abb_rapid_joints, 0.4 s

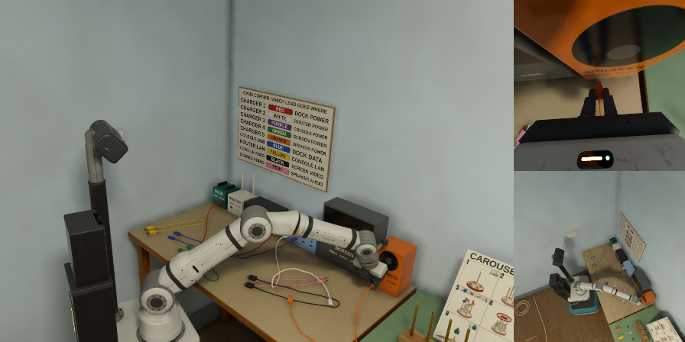R joints 25 46 61 20 53 -49, 774 -258 46, 43 11 -90, 26 -97 1, 13. Torso joints 282. Base. Camera -265 -1194 970, 46 81 -36, 87 -49 3
MoveAbsJ [24.6,46.2,61.4,20.5,53.1,-49.2], vmax, fine, tool0;
g_MoveTo 12.7;
Set_torso [281.9];
Set_base [0.0,0.0,0.0];

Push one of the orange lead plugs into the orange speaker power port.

MoveAbsJ [24.0,47.5,59.0,20.0,54.0,-48.1], vmax, fine, tool0;
g_MoveTo 6.6;
Set_base [-0.1,0.0,0.0];
